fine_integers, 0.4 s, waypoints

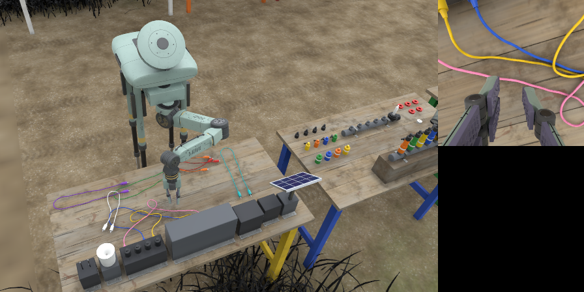R 723 -147 919, 19 -1 -98, -29 -96 -4, 26. Base. Camera 1762 -496 2399, -62 34 -71, 42 91 7
72309,-14728,91935,-30782,4610,-2976,2586,0,0,0

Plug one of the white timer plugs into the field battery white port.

71299,-29303,91525,-30538,6071,-3002,2587,-2,-11,0
